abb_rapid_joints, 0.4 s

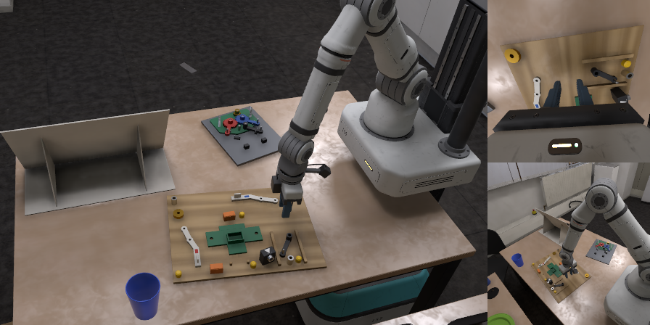R joints -24 36 125 -1 19 35, 446 167 70, 0 -1 -100, 18 98 -1, 30. Torso joints 486. Base. Camera 895 994 1076, -27 -69 -67, -95 30 6
MoveAbsJ [-23.6,35.6,125.2,-1.3,19.2,35.0], vmax, fine, tool0;
g_MoveTo 29.8;
Set_torso [486.3];
Set_base [0.0,0.0,0.0];

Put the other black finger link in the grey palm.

MoveAbsJ [-30.3,39.6,119.5,0.3,20.7,46.0], vmax, fine, tool0;
Set_base [0.1,0.0,0.0];
